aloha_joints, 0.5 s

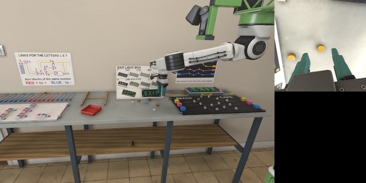R joints -91 79 102 90 -79 -78 73, 682 325 108, 0 -1 -100, -96 -27 0, 50. Torso joints 548. Base. Camera -379 644 537, 93 -11 -36, -11 -99 2
[-1.580, 1.375, 1.789, 1.565, -1.377, -1.357, 1.266, 0.53, 0.548, 0.000, 0.000, 0.000]

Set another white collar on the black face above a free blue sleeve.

[-1.582, 1.375, 1.789, 1.566, -1.377, -1.357, 1.266, 0.53, 0.548, -0.025, 0.022, 0.000]
